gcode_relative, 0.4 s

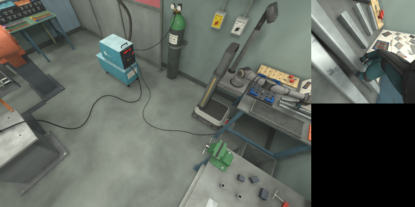R 651 9 210, 34 -12 -93, 0 99 -12, 19, tips 13 23 104, 25 53 105, 5 56 105. Base. Camera -5 -1397 1325, -36 43 -83, 78 63 -2

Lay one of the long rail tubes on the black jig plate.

G91 G1 X-50.5 Y19.4 Z27.8 A-0.1 B0.0 C-17.8 S3.7
M100 (thumb) 2.8 1.1 -0.6
M100 (index) 0.2 1.3 0.7
